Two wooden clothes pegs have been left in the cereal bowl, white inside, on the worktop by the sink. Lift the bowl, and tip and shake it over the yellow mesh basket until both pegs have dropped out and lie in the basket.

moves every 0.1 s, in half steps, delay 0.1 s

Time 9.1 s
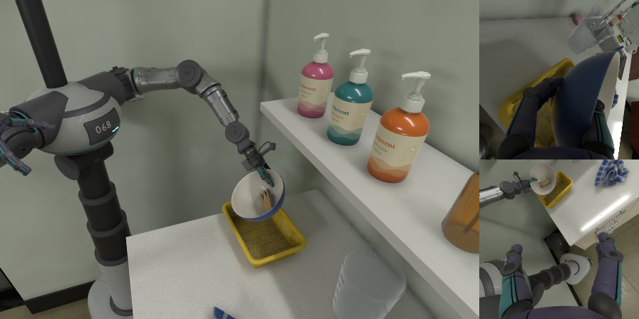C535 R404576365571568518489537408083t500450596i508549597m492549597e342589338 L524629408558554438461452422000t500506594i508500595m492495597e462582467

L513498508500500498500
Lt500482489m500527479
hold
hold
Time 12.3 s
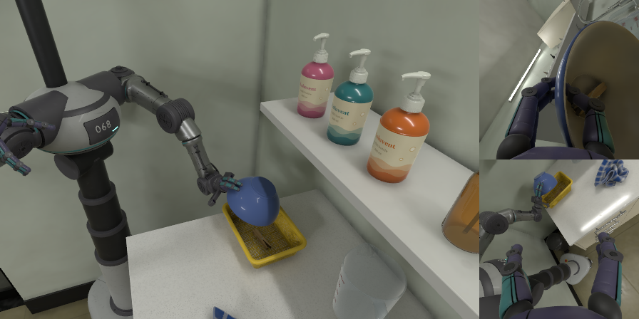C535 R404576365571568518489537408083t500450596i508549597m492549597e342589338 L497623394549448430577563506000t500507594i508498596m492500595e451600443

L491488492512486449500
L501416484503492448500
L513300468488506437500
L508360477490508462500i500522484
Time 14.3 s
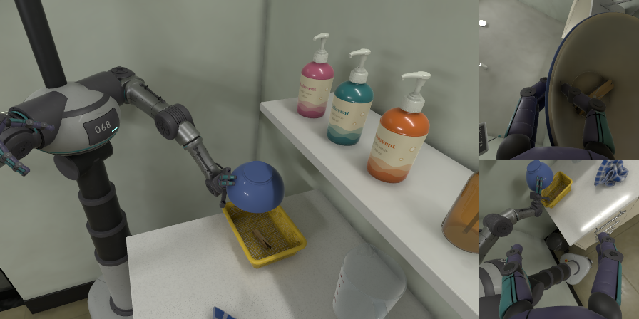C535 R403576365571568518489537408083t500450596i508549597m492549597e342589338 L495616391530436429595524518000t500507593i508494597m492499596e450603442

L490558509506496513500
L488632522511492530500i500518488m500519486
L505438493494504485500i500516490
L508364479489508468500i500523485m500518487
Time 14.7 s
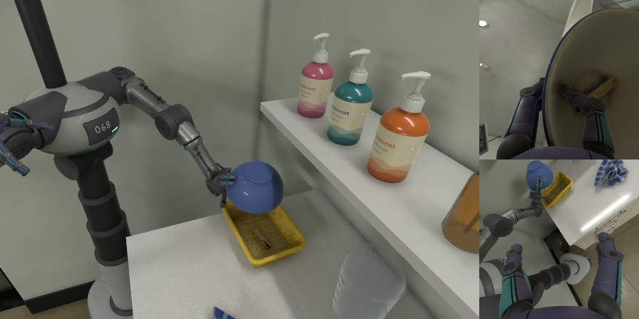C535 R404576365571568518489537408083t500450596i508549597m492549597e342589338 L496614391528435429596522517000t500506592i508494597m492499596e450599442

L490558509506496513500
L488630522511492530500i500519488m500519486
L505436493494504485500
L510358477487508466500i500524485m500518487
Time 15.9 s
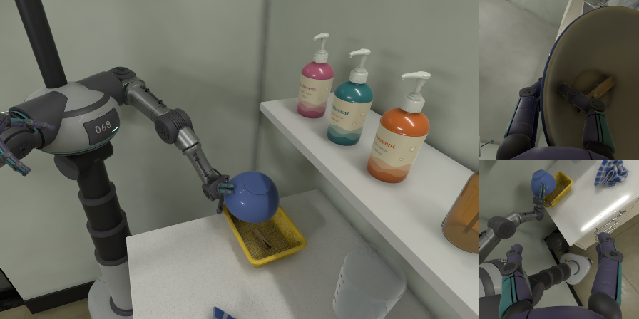C535 R404576365571568518489537408083t500450596i508549597m492549597e342589338 L495622392534439429594529520000t500505592i508495597m492499596e449607443

L504356487472498463500
L511290469472498447500
L502436490493500483500
L490650525518502535500
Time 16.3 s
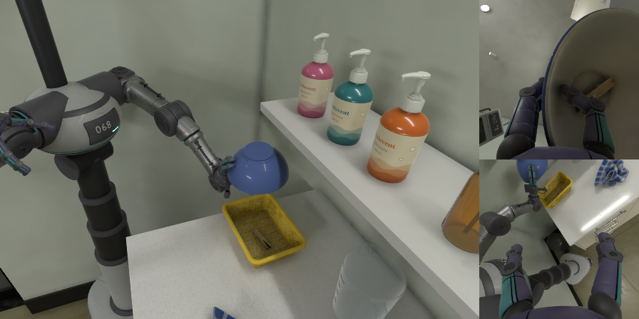C535 R404576365571568518489537408083t500450596i508549597m492549597e342589338 L495592389515420442598507517000t500505592i508496596m492499596e450598441

L492610521514502527500i500517489m500520485
L507392485488498474500
L508352475483498465500i500523485m500519486
L493542507505500509500
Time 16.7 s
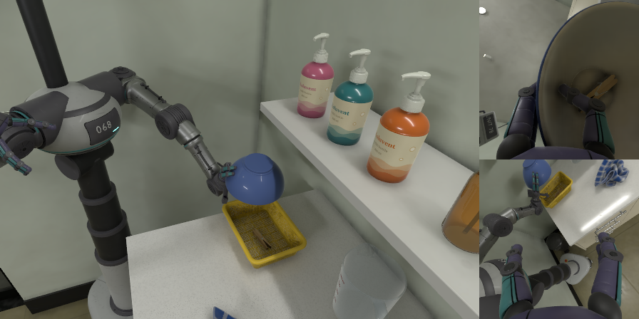C535 R404576365571568518489537408083t500450596i508549597m492549597e342589338 L496595390518421441598509517000t500505592i508495597m492499596e450597441

L489664529518502537500i500519488
L499510506502500502500
L510330473482498459500i500523486
L500432488495500483500
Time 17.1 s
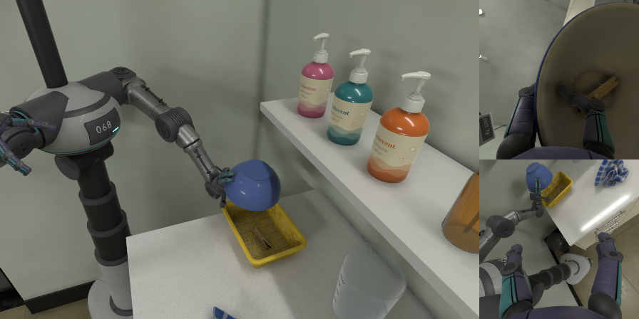C535 R404576366571568518489537408083t500450596i508549597m492549597e342589338 L495608392526426438597519518000t500505592i508494597m492498596e450602442

L488644524517502535500
L493608519512502526500i500517489m500520486
L507394485488498474500i500519487
L508352475484498463500i500523484
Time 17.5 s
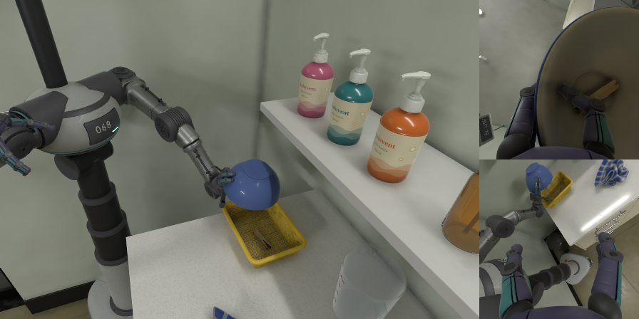C535 R404576366571568518489537408083t500450596i508549597m492549597e342589338 L495608392526427437597519517000t500505592i508494598m492498596e450599441

L493542507505500509500
L489664529518502539500i500519488
L499510506502500502500
L510328473482498459500i500522486
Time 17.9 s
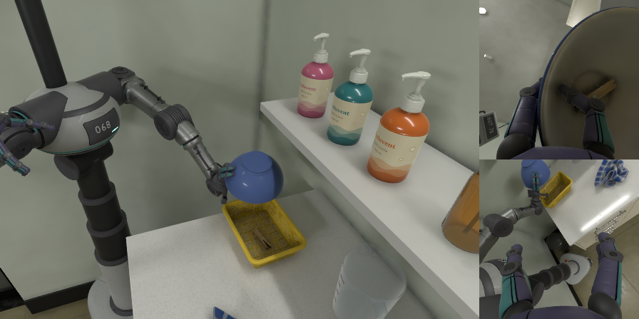C535 R404576365571568518489537408083t500450596i508549597m492549597e342589338 L495613393529429436596523518000t500505591i508494597m492498596e450602442

L500432488495500483500t500483489i500524485
L488646524517502533500
L495608519512502526500t500482488i500518489m500521485
L507392485488498474500
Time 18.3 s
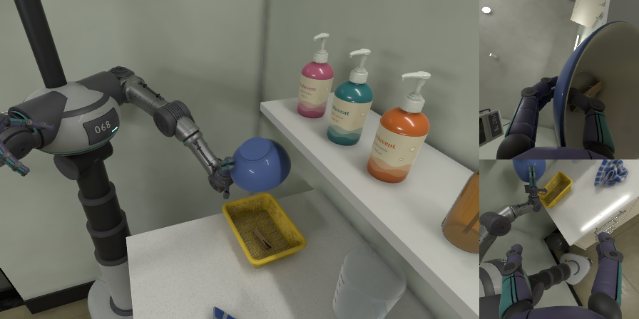C535 R404576365571568518489537408083t500450596i508549597m492549597e342589338 L494614393529429435596522518000t500505592i508495597m492498596e449604442

L506352475484498463500i500523484m500519486
L493542507505500509500
L489674531520502542500i500520487
L490624523513502531500
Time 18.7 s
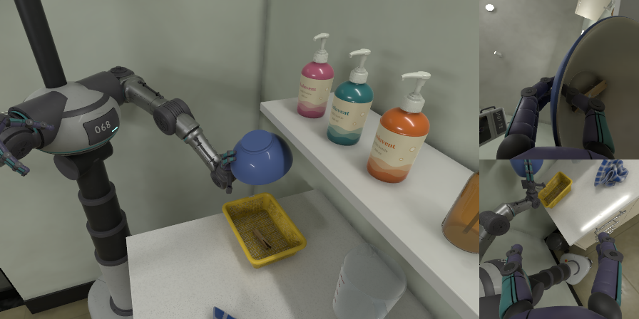C535 R403576365571568518489537408083t500450596i508549597m492549597e342589338 L495608392525426437597518518000t500505592i508496597m492498597e449605442

L495534505505502509500t500483489i500522486
hold
hold
hold
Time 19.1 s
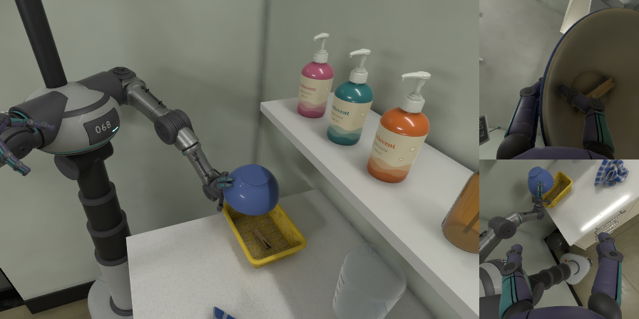C535 R403576365571568518489537408083t500450596i508549597m492549597e342589338 L494618393531431434595526517000t500504592i508495597m492498596e449607443

hold
hold
L500496502
L500496502
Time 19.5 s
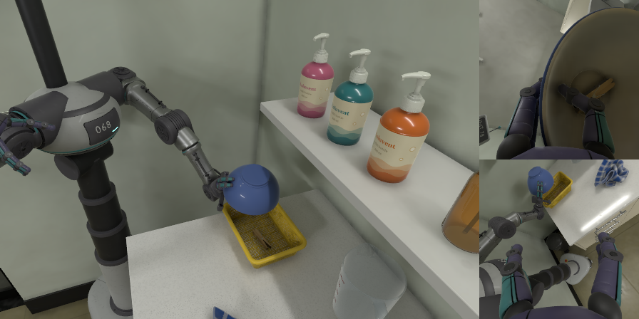C535 R404576365571568518489537408083t500450596i508549597m492549597e342589338 L494618394531431434595526517000t500504592i508495597m492498596e449607443

hold
hold
L500486502495500495500
L498456500487502490500
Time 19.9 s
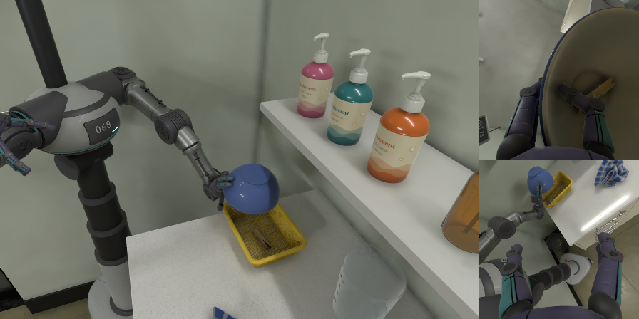C535 R404576365571568518489537408083t500450596i508549597m492549597e342589338 L494617394531431435595526517000t500504592i508495597m492498596e449606443

L495356483479508466500e517426497
L491296470476514451500
L497462495496502489500
L506658525518488535500
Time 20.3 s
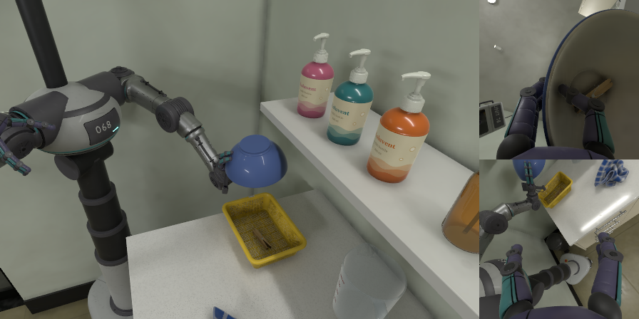C535 R403576365571568518489537408083t500450596i508549597m492549597e342589338 L493590390510418444599506509000t500504592i508496597m492498597e451596442

L504558513508496513500t500482488i500518488m500521485
L491348480483512465500i500521486
L492420487491506480500t500483489i500524484m500520486
L503638521515490531500
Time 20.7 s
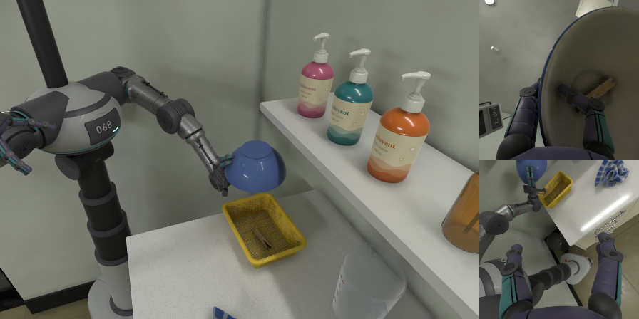C535 R404576365571568518489537408083t500450596i508549597m492549597e342589338 L493589390510418444599506509000t500504591i508496597m492498596e451595442

L507594517511492522500i500520487
L495372483486508471500
L491386480488508474500i500523485
L500604514513494522500
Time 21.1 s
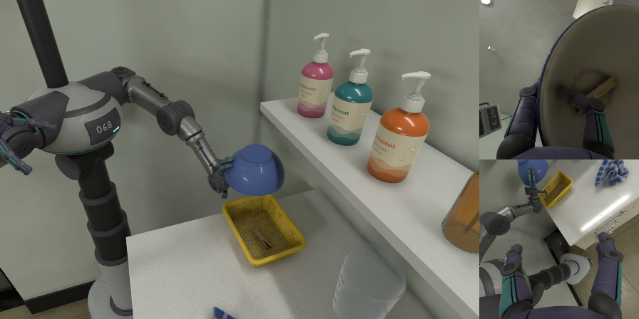C535 R404576365571568518489537408083t500450596i508549597m492549597e342589338 L493590391511418444599507509000t500504591i508496597m492498597e451594442

L507626521516492527500i500520487
L497418491491504480500
L491360478485508467500i500523485
L497554508506496511500
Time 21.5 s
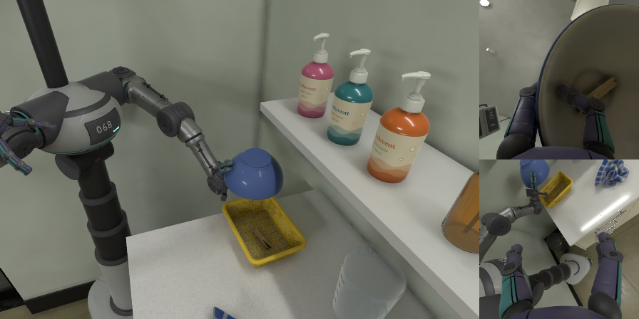C535 R404576365571568518489537408083t500450596i508549597m492549597e342589338 L493593391513419443599509510000t500504591i508496597m492498597e451594441

L506644523517490533500i500519487
L500466498497502493500
L492344476484512463500i500523485
L496506499502500500500
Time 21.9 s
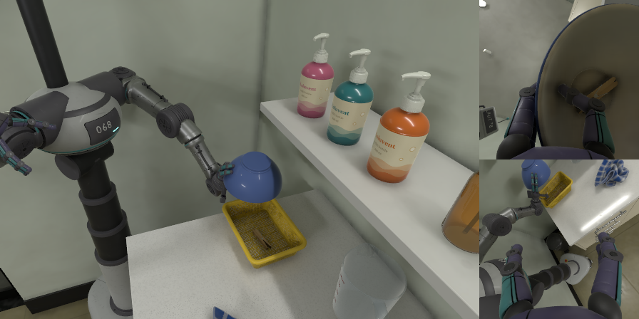C535 R404576365571568518489537408083t500450596i508549597m492549597e342589338 L493595391515420442599511511000t500504591i508495597m492498597e451594441

L506654525517488535500i500521486
L503514507502498502500i500519487m500520485
L492338476482512463500i500522485
L493458493496504489500
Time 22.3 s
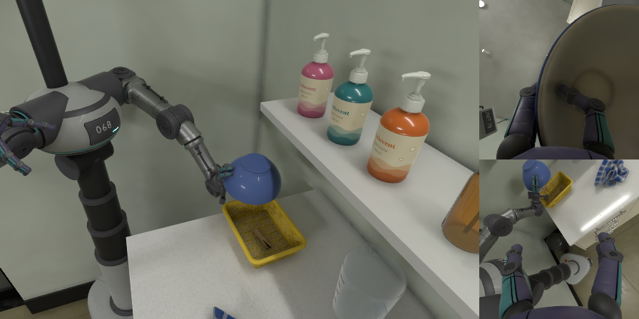C535 R404576366571568518489537408083t500450596i508549597m492549597e342589338 L494604393522423440598517513000t500504591i508494597m492498597e451600442

L504654523518490535500
L504560513508496513500t500482488i500518488
L493348481483510465500i500521486m500520486
L492412485491506478500t500483489i500523485
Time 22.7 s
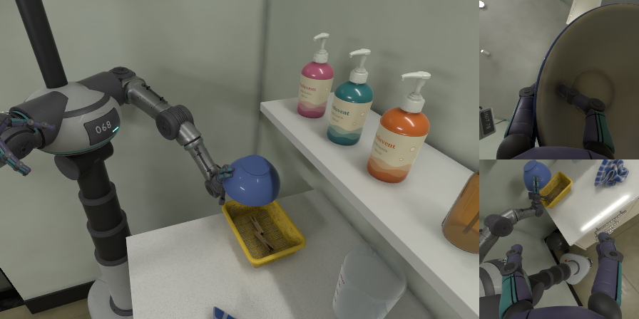C535 R404576366571568518489537408083t500450596i508549597m492549597e342589338 L494606393523424440597519513000t500504591i508494597m492498596e450601442

L501628518514490527500
L509670530518488537500i500520487m500521485
L504578515509494518500
Li500522485
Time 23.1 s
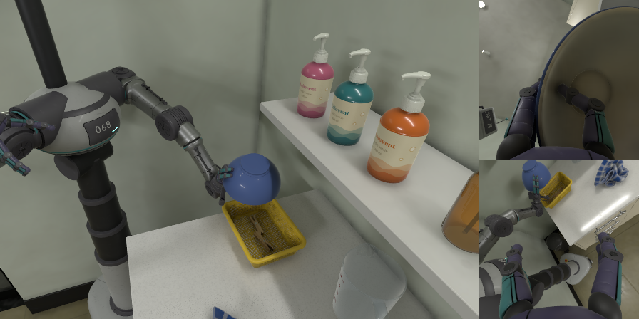C535 R404576366571568518489537408083t500450596i508549597m492549597e342589338 L494614394529427438596524516000t500504591i508495597m492498597e450606444

hold
hold
hold
L503488507497514516500
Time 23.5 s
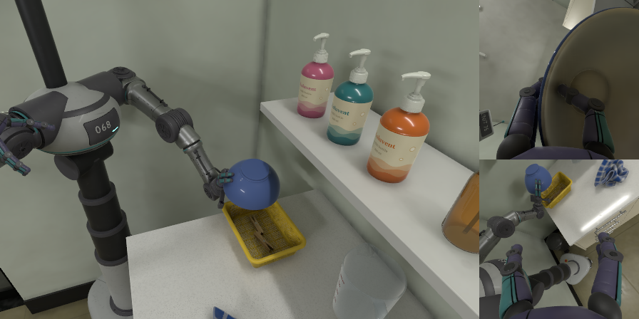C535 R404576365571568518489537408083t500450596i508549597m492549597e342589338 L494615394529427438596525516000t500504591i508495597m492497597e450606443

L504478513492526535500e519448505
L506472513493532545500
L508470511494534550500
L509470506493536556500
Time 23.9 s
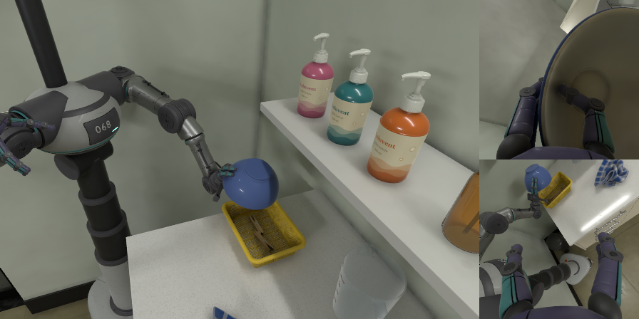C535 R404576365571568518489537408083t500450596i508549597m492549597e342589338 L495611396536433435587550497000t500504591i508495597m492497597e453593445

L510472502492534562500
L508474499493532566500
L509474497495530568500
L509474495495528568500i500521487
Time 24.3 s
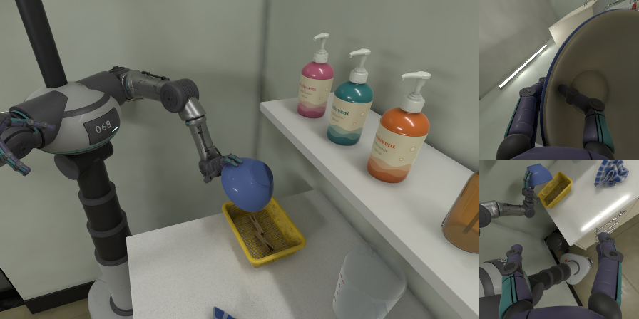C535 R404576365571568518489537408083t500450596i508549597m492549597e342589338 L498605397548450428550583475000t500504591i508496597m492497597e455579449

L509476493493524570500
L510480491492522572500
L508484489494518572500
L508488489494514572500
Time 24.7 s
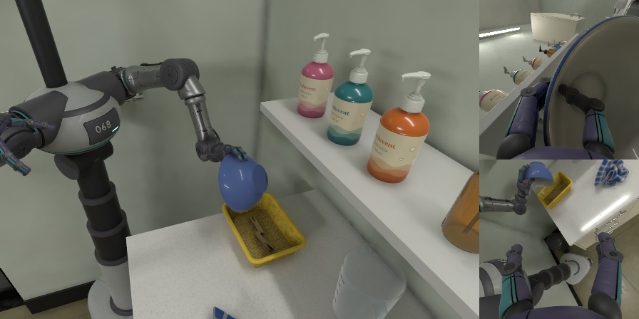C535 R404576365571568518489537408083t500450596i508549597m492549597e342589338 L500602395555474421496594466000t500504592i508497597m492497597e455567455

L508494489494512572500i500518488m500521484
L506502489494508574500
L504506490494502576500
L502512490494498576500
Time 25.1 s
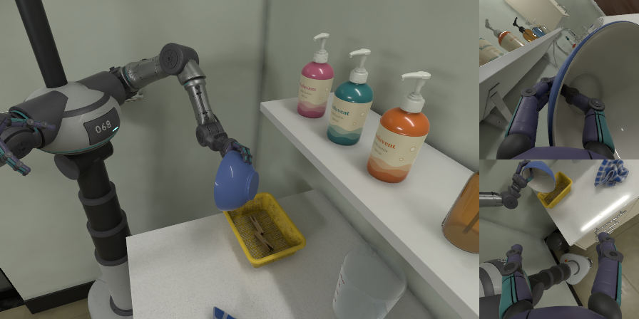C535 R404576365571568518489537408083t500450596i508549597m492549597e342589338 L501602392556501417445575464000t500504592i508497597m492497597e454562461

L497516491494496574500
L493522493494492574500
L489526492494488574500t500482488i500516490m500522484
L485528493494484574500
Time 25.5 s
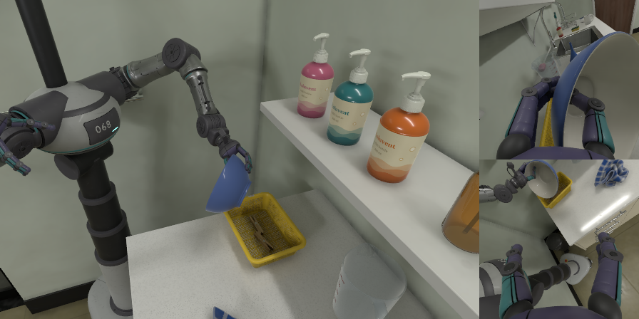C535 R404576365571568518489537408083t500450596i508549597m492549597e342589338 L501607390552528419416532457000t500504592i508498596m492496597e456563464

L479528494494480572500i500515491m500524483
L474528496495476570500
L470528497495472570500
L464526500493468568500
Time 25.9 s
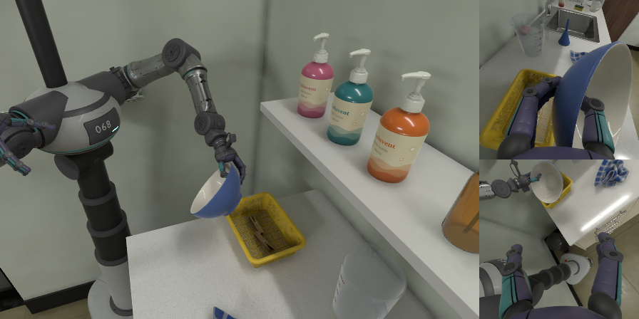C535 R404576365571568518489537408083t500450596i508549597m492549597e342589338 L496614389543550425420483443000t500504592i508499596m492496597e454562461

L458526499491464565500t500482487i500513492m500525482
L452526498488460563500
L448528497484456560500
L442540497480456558500
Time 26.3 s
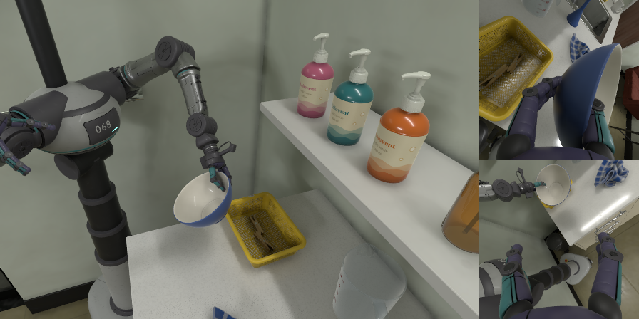C535 R404576365571568518489537408083t500450596i508549597m492549597e342589338 L486620388536563431456446428000t500505592i508499596m492495597e451559457

L438550492477456553500
L441560490476458549500
L447566489479462543500e525562494
L463570490488478526500t500481486m500526481e518564487
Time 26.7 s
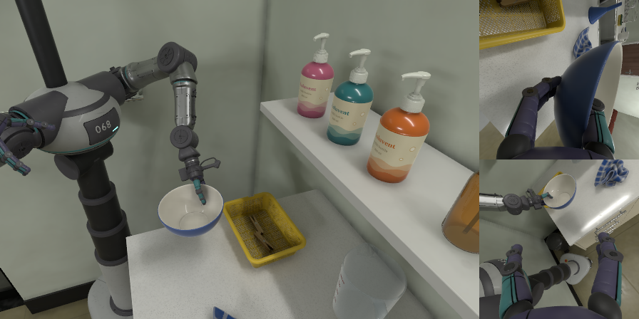C535 R403576365571568518489537408083t500450596i508549597m492549597e342589338 L475631386533565432499428431000t500505592i508498596m492495597e454565457

L479570492e516568488
L492564497
L498558500498500500500
L498550502
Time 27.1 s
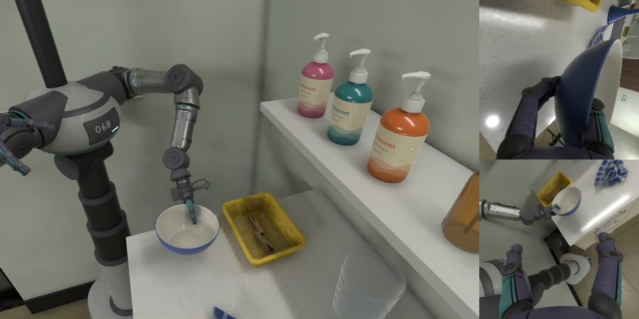C535 R404576365571568518489537408083t500450596i508549597m492549597e342589338 L470647385533565431514425436000t500505592i508498596m492495597e458583454

L500540502
L500530502i500513493
L500522500
L500510500
